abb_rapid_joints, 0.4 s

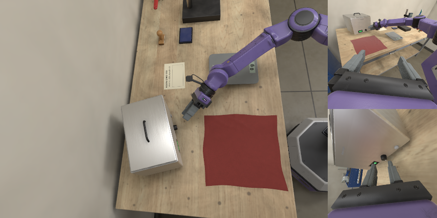R joints 71 82 94 70 136 18 -5, 632 -627 69, 90 0 -43, -34 -62 -71, 33. L joints 124 65 69 143 121 17 -30, 351 -10 251, 17 -93 -32, -98 -15 -8, 94. Torso joints 752. Camera 776 -348 937, -10 -39 -92, -74 64 -19
T_ROB_R: MoveAbsJ [70.7,82.2,93.6,70.3,136.3,17.9,-4.9], vmax, fine, tool0;
T_ROB_R: g_MoveTo 32.5;
T_ROB_L: MoveAbsJ [123.7,65.2,68.5,142.8,121.3,17.2,-29.8], vmax, fine, tool0;
T_ROB_L: g_MoveTo 94.0;
Set_torso [751.8];

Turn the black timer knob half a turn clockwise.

T_ROB_R: MoveAbsJ [74.2,94.2,92.7,83.4,126.9,19.5,4.4], vmax, fine, tool0;
T_ROB_L: MoveAbsJ [123.8,65.1,68.5,142.7,121.2,17.2,-29.8], vmax, fine, tool0;
